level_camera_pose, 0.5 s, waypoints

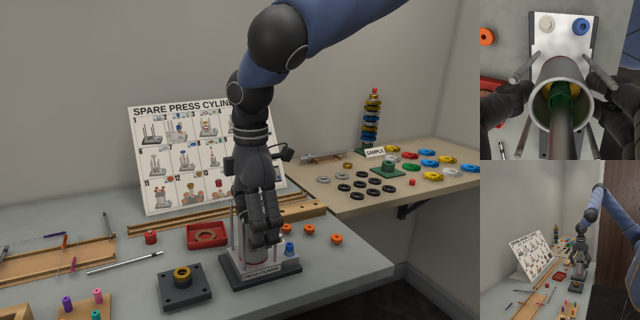R 15 342 510, 0 100 0, 35 0 -94, 53, tips 0 -39 176, 15 37 178, -15 36 178. Base. Camera 1234, -1 36 93, 100 2 0
R504586377500600500535500406053t500500500i500500500m500500500 B500500500

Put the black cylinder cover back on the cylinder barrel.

R504586377500600500535500406066t500494500i500506500m500508500
